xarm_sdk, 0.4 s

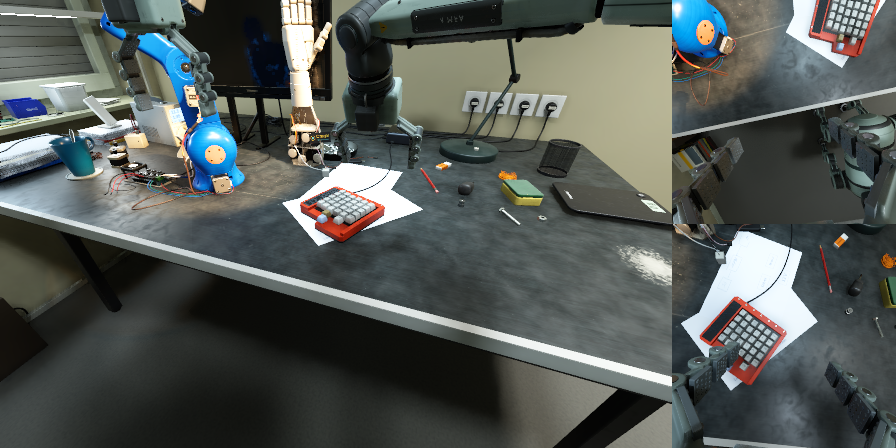R 674 123 158, 45 -4 -89, -1 -100 4, 116. L 511 424 263, 0 0 -100, 0 -100 0, 116. Camera 151 29 363, 79 27 -56, 33 -94 0
right.set_servo_cartesian([674.1, 123.2, 158.4, 177.2, -26.5, 0.7])
right.set_gripper_position(850)
left.set_servo_cartesian([511.1, 424.5, 262.6, 180.0, 0.0, 0.0])
left.set_gripper_position(850)

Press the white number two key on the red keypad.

right.set_servo_cartesian([665.2, 124.4, 166.4, 177.1, -26.1, 0.6])
left.set_servo_cartesian([511.3, 424.5, 262.4, 180.0, 0.0, 0.0])
